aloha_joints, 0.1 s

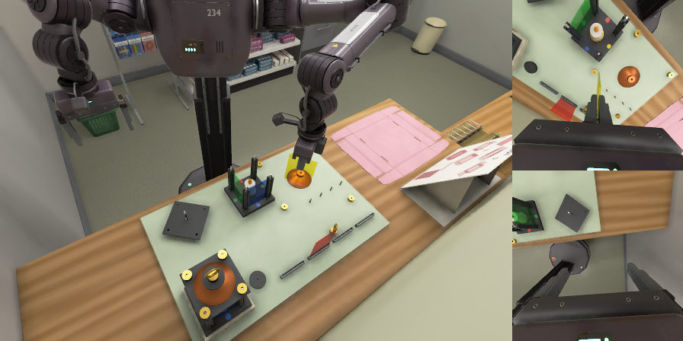R joints 149 51 -134 123 -77 30 127, 403 -249 343, 0 0 -100, 41 -91 0, 110. L joints 119 53 -122 110 -76 12 26, 456 260 240, 1 1 -100, -88 48 0, 2. Torso joints 821. Base. Camera 923 44 818, -61 11 -78, 11 99 6
[2.070, 0.920, -2.127, 1.922, -1.330, 0.215, 0.447, 0.02, 2.592, 0.894, -2.347, 2.141, -1.336, 0.527, 2.221, 1.00, 0.821, 0.000, 0.000, 0.000]

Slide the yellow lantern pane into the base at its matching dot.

[2.134, 0.874, -2.113, 2.073, -1.317, 0.260, 0.369, 0.00, 2.591, 0.894, -2.348, 2.141, -1.335, 0.525, 2.221, 1.00, 0.821, 0.000, 0.000, 0.000]
